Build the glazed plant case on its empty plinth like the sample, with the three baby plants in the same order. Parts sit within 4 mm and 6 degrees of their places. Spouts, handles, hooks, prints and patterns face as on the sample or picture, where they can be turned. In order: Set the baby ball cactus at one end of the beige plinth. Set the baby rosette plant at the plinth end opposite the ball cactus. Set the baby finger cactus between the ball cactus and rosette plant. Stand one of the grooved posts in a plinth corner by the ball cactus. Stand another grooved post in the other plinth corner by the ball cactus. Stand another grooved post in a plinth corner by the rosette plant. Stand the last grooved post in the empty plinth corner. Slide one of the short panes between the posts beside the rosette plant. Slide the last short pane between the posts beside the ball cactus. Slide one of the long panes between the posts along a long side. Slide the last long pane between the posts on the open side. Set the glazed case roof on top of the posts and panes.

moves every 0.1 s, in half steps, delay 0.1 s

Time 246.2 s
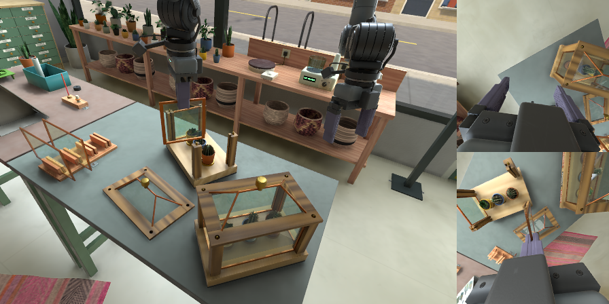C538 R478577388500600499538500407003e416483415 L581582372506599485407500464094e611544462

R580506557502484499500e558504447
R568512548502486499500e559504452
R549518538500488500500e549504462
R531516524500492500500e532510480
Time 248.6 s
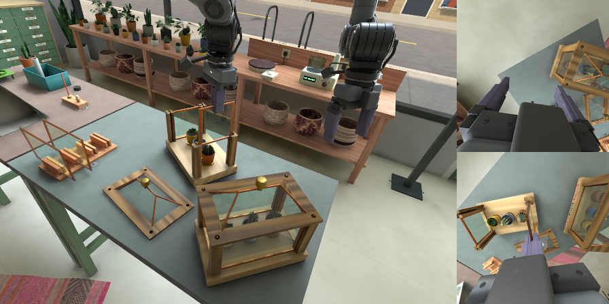C538 R500587403500600500553500415003e433488402 L581582371506599485407500464094e611544463

hold
hold
R500514500
R500530500
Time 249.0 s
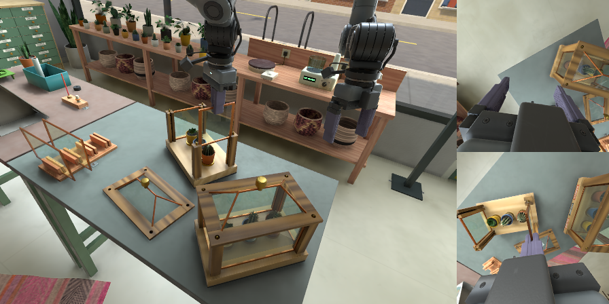C538 R500588403500600500553500415003e433488402 L581582371506599485407500464094e611544463

R501544502
R500554500
R500560500
R500562500
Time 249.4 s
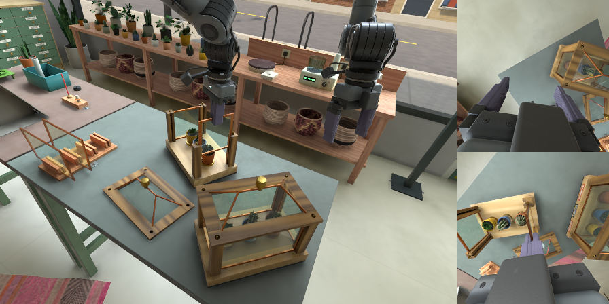C538 R500599403500600500553500415003e434493403 L581582372506599485407500464094e611544463

R500562500e514526505
R500558500e515524503
R500548500e512522506
R500540500e509518505
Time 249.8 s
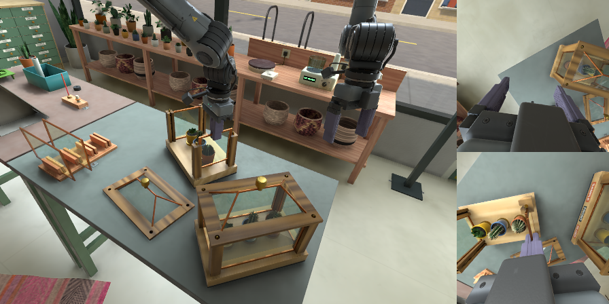C538 R500612403500600500553500415003e437500404 L581582371506599485407500464094e611544462

R500530500
R500520500
R500510500
hold
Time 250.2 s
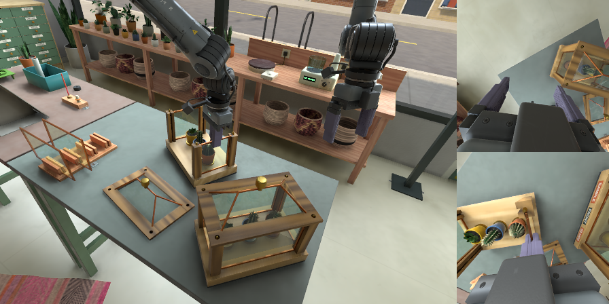C538 R500618403500600500553500415003e439503405 L581582371506599485407500464094e611544462

hold
R498502501500500500521
hold
hold
hold
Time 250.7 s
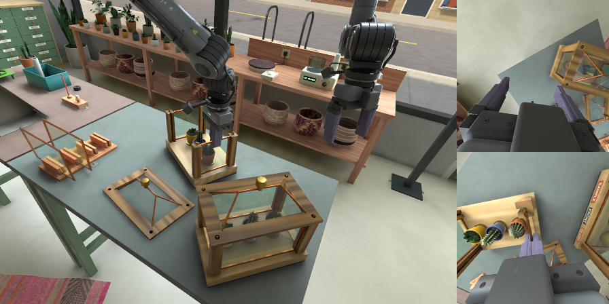C538 R500618403500600500553500415011e439503405 L581582371506599485407500464094e611544462

hold
hold
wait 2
R502484499
R497466500
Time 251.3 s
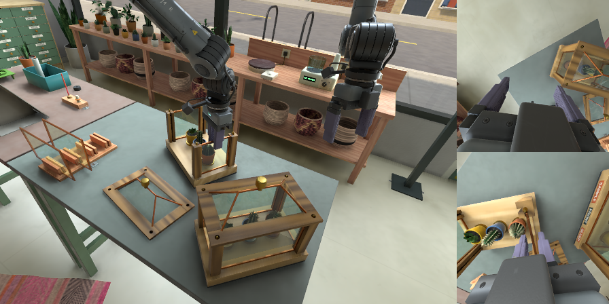C538 R500618403500600500553500415024e439503405 L581582371506599485407500464094e611544462

R480450498500504500500
R458446497500510500500
R428456495500518500500
R404472496500522500500e419454543
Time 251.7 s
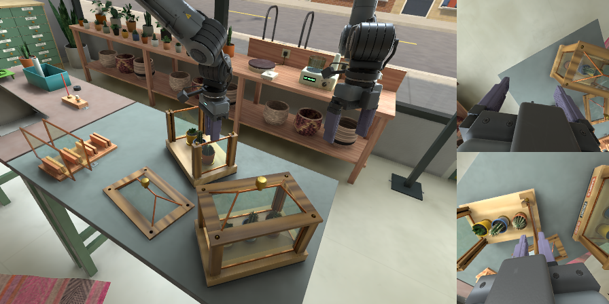C538 R496608403500600500550500413024e433498407 L581582371506599485407500464094e611544463

R394488497500524500500
R391498496500524500500
R392504498500526500500
R391506496500526500500
